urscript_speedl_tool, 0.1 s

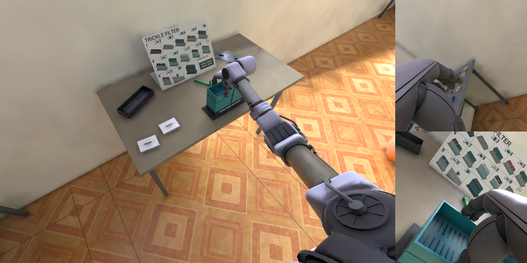R 117 645 668, 1 100 0, -57 1 82, 74, tips 15 3 125, 25 93 126, 5 93 125, -12 43 56, -28 40 51. L -530 507 -125, -36 93 5, 83 34 -45, 96, tips 15 12 123, 26 -105 124, 5 -106 125, -16 -106 122, -40 -102 103. Base. Head -46 57. Camera 1577, 0 84 54, 100 0 0

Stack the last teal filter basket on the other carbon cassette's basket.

speedl(in_tool([0.002, -0.003, 0.016, 0.00, 0.00, 0.00]), a=5) # right
rq_move(96) # right
set_thumb([0.000, 0.000, 0.000]) # right
set_index([0.000, 0.000, 0.000]) # right
set_middle([0.000, 0.000, 0.000]) # right
set_ring([0.000, 0.000, 0.000]) # right
set_little([0.000, 0.000, 0.000]) # right
speedl(in_tool([0.000, 0.000, 0.000, 0.00, 0.00, 0.00]), a=5) # left
rq_move(0) # left
set_thumb([0.000, 0.000, 0.000]) # left
set_index([0.000, 0.000, 0.000]) # left
set_middle([0.000, 0.000, 0.000]) # left
set_ring([0.000, 0.000, 0.000]) # left
set_little([0.000, 0.000, 0.000]) # left
set_base([0.000, 0.000, 0.00])
set_head([0.00, 0.00])
